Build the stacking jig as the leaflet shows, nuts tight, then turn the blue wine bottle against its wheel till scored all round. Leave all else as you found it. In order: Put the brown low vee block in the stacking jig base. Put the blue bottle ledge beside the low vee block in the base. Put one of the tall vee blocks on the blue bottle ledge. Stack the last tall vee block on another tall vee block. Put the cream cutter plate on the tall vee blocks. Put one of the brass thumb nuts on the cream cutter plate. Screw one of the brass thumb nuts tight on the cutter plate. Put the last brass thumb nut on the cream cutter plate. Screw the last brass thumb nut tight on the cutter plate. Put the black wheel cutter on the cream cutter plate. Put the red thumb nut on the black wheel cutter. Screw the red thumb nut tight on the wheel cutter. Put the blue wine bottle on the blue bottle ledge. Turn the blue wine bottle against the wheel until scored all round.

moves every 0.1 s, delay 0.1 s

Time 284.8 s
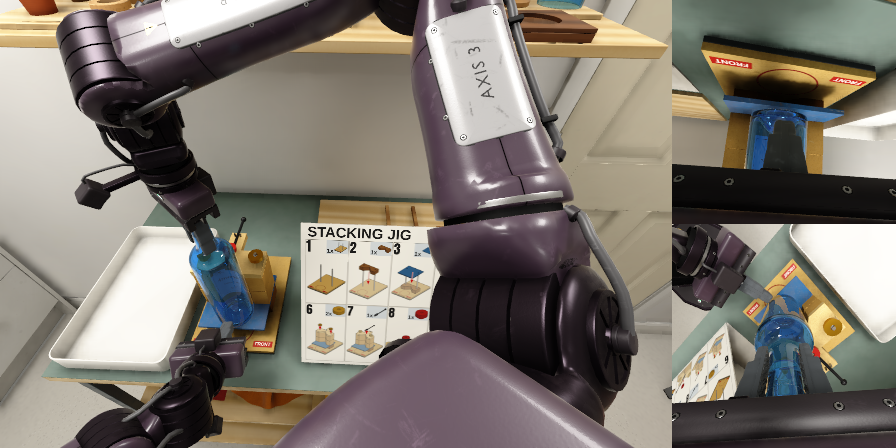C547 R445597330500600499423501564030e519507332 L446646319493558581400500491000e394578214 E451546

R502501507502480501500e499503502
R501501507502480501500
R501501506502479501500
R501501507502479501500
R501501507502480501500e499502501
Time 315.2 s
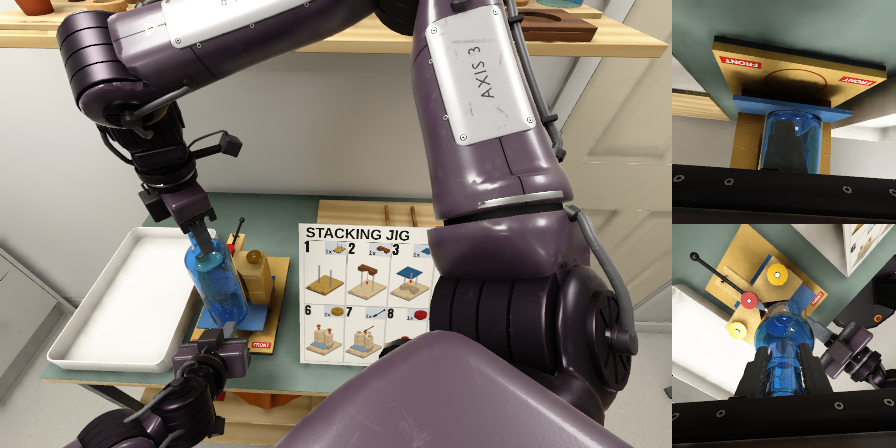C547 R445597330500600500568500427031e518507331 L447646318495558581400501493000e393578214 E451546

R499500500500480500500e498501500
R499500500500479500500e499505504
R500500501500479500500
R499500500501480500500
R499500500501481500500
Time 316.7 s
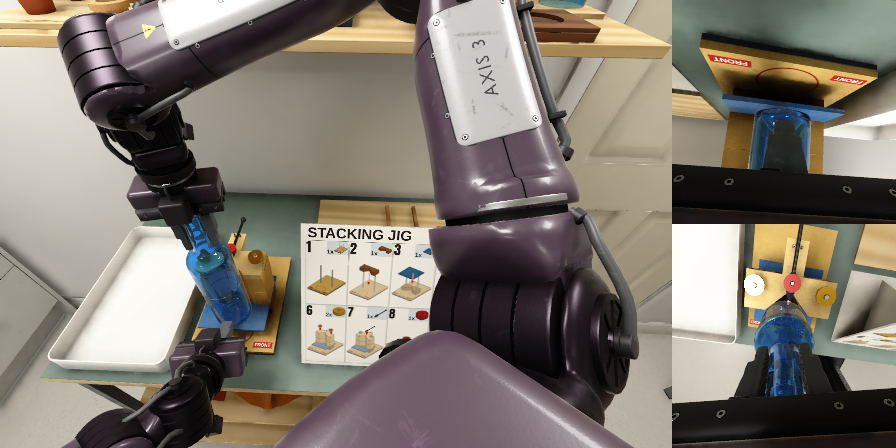C547 R445597330500600500598500522030e519504328 L446646318493558581400500491000e394578213 E451546

R504500497 L500499494
R503500497 L501500490
L501499491
hold
hold
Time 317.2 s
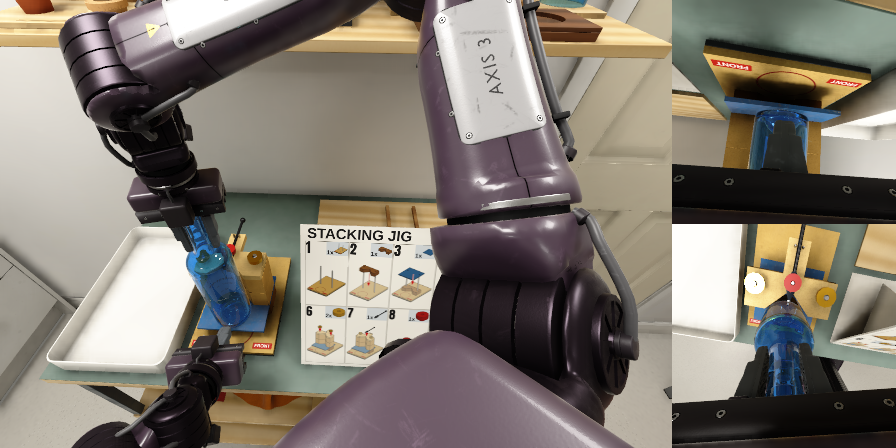C547 R446597329499600500597501523030e520503328 L446646315493558581400500491000e393578211 E451546

hold
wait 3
L500500498
hold
hold
hold
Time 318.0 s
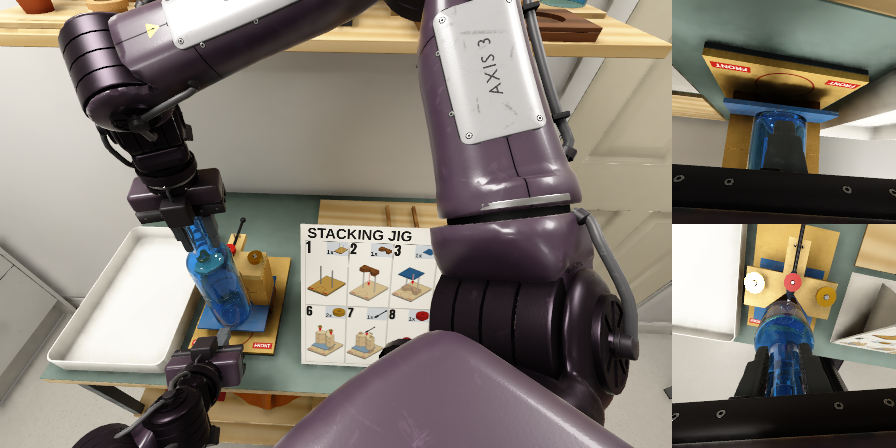C547 R446597329499600500597501523030e520503328 L446646315492558581400500491000e393578210 E451546

R502500498500500499540 L500497491500500500540
L499494483500500500540
L497490474500500500540
R501498498 L492488469500500500540
R501491498 L481485472500500500540
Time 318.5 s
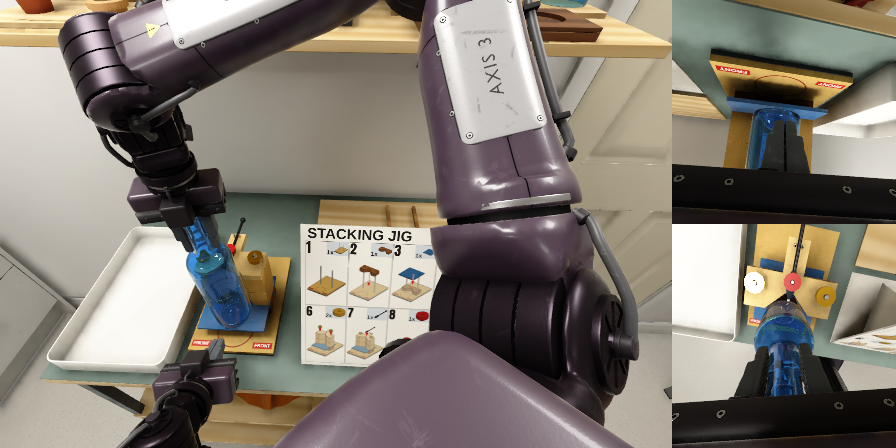C547 R446597329499600500597501523034e520503327 L444643306493558581400500491008e391575205 E451546

R500480499 L471483477501500500540
R500469499 L465483481500500500531
R501460499 L462483484e495475464
R505457497 L462482486
R511459493 L463482486
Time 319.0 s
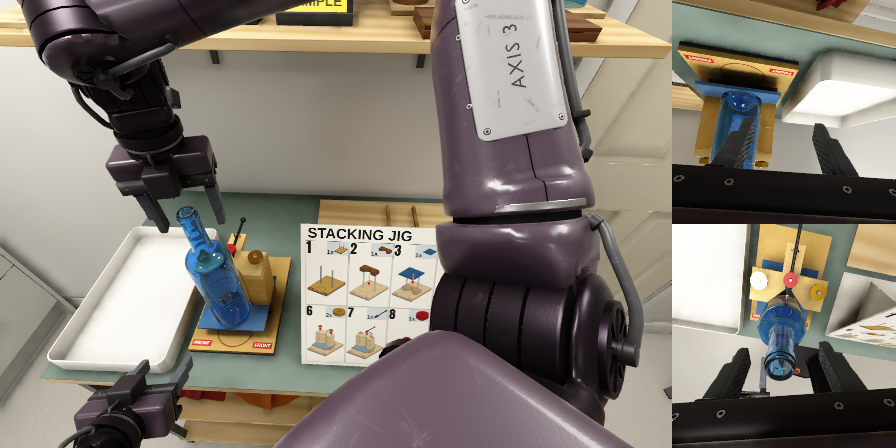C547 R446582329500600500597500523070e522499324 L427634295492558581400500491060e386564185 E451546

R526471485e523488488 L470485489
R541484477 L479490492
R549493474 L491495496
R551496474 L499498499
R551497473
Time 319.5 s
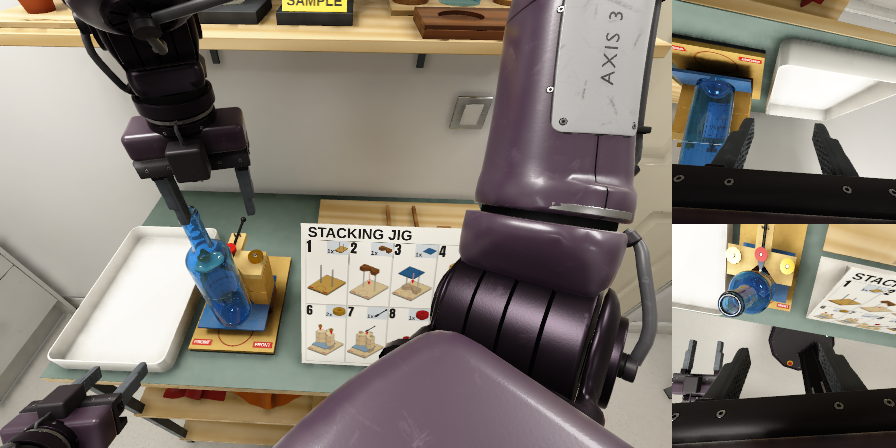C547 R464570319500600500597500523070e539494320 L415628291493558581400500491060e387558171 E451546

R548497473
R538498477
R528499483
R515499491
Re498502503
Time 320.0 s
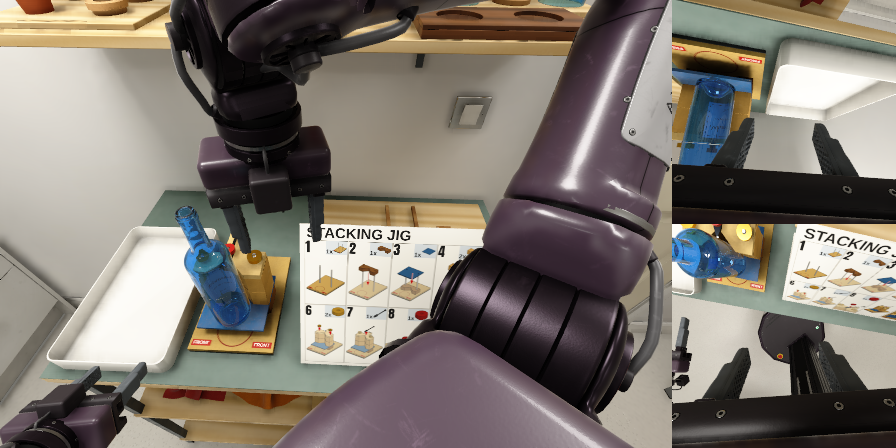C547 R484569307499600500597500523070e559501321 L414628291492558581400500491060e387558171 E451546

hold
L500499500
hold
hold
hold
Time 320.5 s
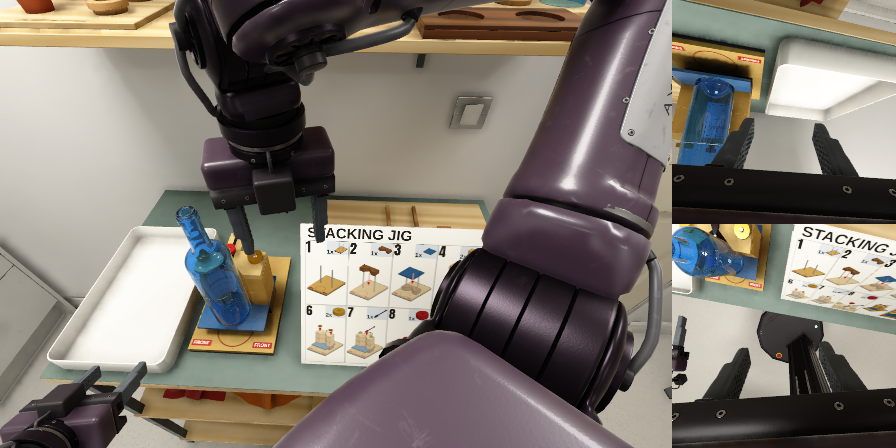C547 R485569307500600500597500523070e560502322 L414628291493558581400500491060e387558171 E451546

hold
R501500499
hold
hold
hold
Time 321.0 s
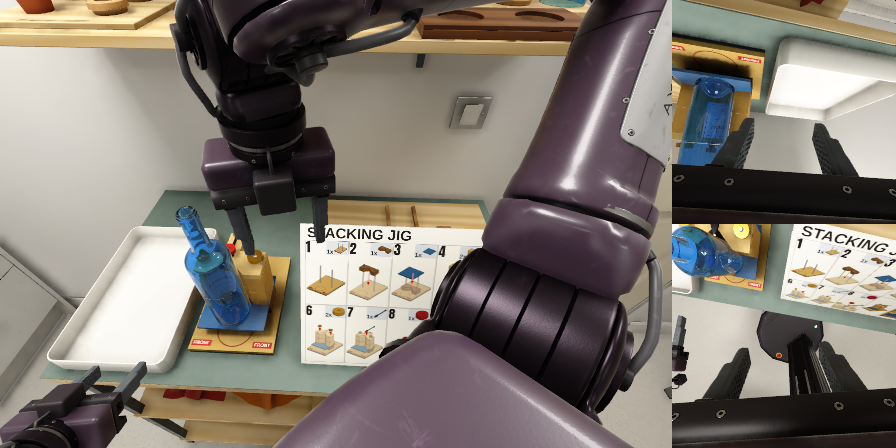C547 R485569307500600500597500523070e560502322 L414628291493558581400500491060e387558171 E451546

hold
hold
hold
hold
hold
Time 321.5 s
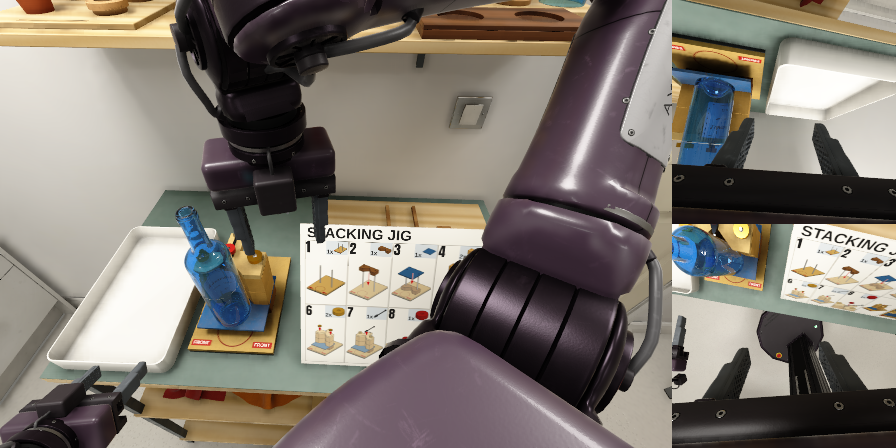C547 R485569307500600500597500523070e560502322 L414628291493558581400500491060e387558171 E451546

done
